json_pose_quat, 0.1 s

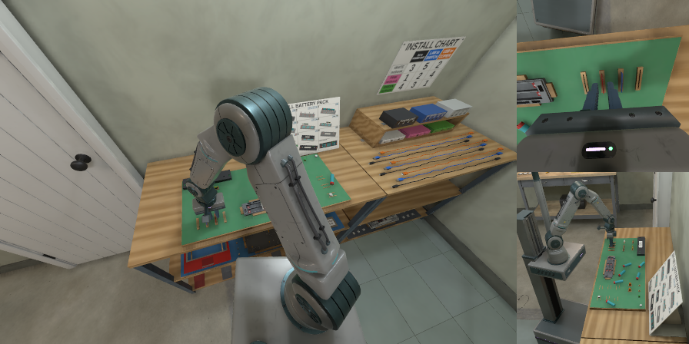R 344 327 59, 0 0 -100, -26 97 0, 16. Base. Camera 2 149 720, 66 -1 -75, -2 -100 0
{"arm": {"position": [0.344, 0.327, 0.059], "rotation": [0.001, -0.129, 0.992, -0.001], "gripper": 0.016}, "base": [0.000, 0.000, 0.000]}

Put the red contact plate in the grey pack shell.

{"arm": {"position": [0.345, 0.327, 0.054], "rotation": [0.001, -0.130, 0.992, -0.001]}}
